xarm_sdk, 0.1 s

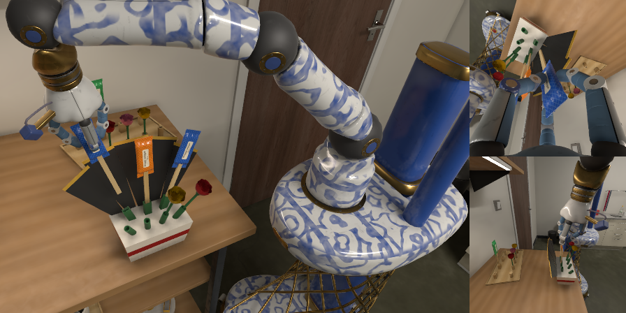R 580 -161 309, -20 -16 -97, 14 -98 13, 21, tips 0 -10 146, 19 12 146, -20 10 146. Base. Camera 663 442 762, -44 -65 -62, -87 47 12
arm.set_servo_cartesian([579.5, -161.2, 309.2, 172.1, 12.5, 6.1])
arm.set_gripper_position(125)
arm.move_thumb(0.0, -10.5, 146.4)
arm.move_index(18.9, 11.8, 145.8)
arm.move_middle(-19.9, 10.4, 146.3)
base.move(0.0, 0.0, 0.0)

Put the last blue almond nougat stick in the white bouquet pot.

arm.set_servo_cartesian([585.3, -155.1, 280.4, 173.4, 13.7, 6.0])
arm.set_gripper_position(35)
arm.move_thumb(0.0, -3.0, 143.0)
arm.move_index(8.7, 6.4, 141.2)
arm.move_middle(-9.3, 4.6, 142.0)
base.move(0.3, 0.1, 0.0)
